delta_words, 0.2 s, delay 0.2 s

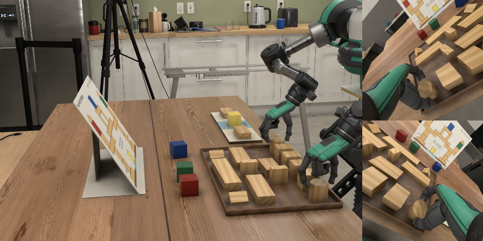R 330 519 1554, 0 100 -1, -100 0 -10, 55, tips 16 11 125, 24 82 125, 7 82 125, -10 41 66, -22 39 60. L 369 519 1174, 0 100 0, 100 0 10, 56, tips 15 -11 125, 24 -82 126, 6 -83 126, -10 -40 66, -21 -39 60. Base. Camera 580, -1 28 96, 100 2 0

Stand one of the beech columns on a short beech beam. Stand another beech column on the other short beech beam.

R down 12 close 13t499505500i500492500m500492500r500500500l500500500 L down 12 tipaway 0 close 25t500493500i500509500m500509500l500500500 B500500500
